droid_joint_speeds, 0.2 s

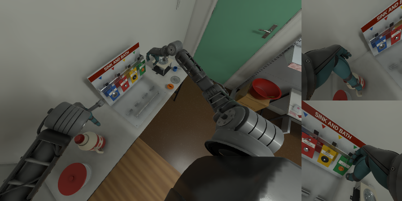R joints 8 48 15 91 59 -59 -11, 581 -548 339, 27 6 -96, 96 2 27, 39, tips 15 20 124, 24 73 125, 7 74 125, -10 40 65. L joints 75 23 -73 109 44 -98 75, 522 -1 422, 0 0 -100, -100 0 0, 96, tips 15 12 123, 21 -106 124, 4 -106 125, -13 -107 122. Torso joints 532. Camera 200 -51 872, 29 -38 -88, -79 -61 0

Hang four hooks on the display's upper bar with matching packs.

[-0.92, -0.14, 0.68, 0.91, -0.24, -0.02, 0.26, 0.60, 0.000, 0.000, 0.000, 0.000, 0.000, 0.000, 0.000, 0.000, 0.000, 0.000, 0.000, 0.000, 0.01, -0.01, 0.00, -0.01, 0.00, 0.00, 0.00, 0.00, 0.000, 0.000, 0.000, 0.000, 0.000, 0.000, 0.000, 0.000, 0.000, 0.000, 0.000, 0.000, -0.003]
